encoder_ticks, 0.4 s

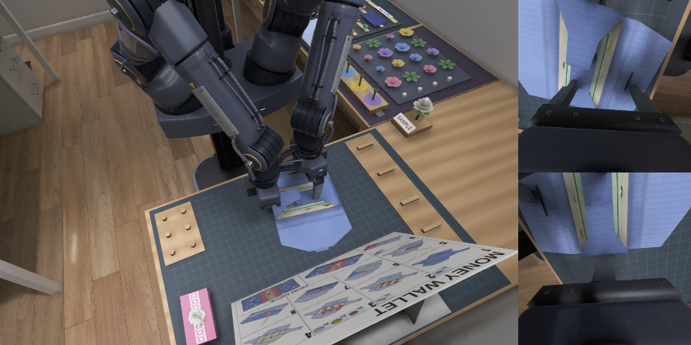R joints -28 55 -10 98 -17 36 -44, 455 -38 26, 0 0 -100, 98 -17 0, 0. L joints -15 49 -1 110 -42 30 -37, 430 88 19, 6 0 -100, -100 0 -6, 99. Torso joints 524. Base. Camera 799 -152 694, -54 16 -82, 38 92 -7
1734,2676,1932,3159,1849,2461,1548,0,1873,2608,2040,3295,1566,2386,1628,99,524,0,0,2048

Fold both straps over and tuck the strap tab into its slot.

1733,2678,1934,3155,1851,2463,1549,0,1898,2626,2055,3278,1582,2405,1603,100,523,0,0,2048
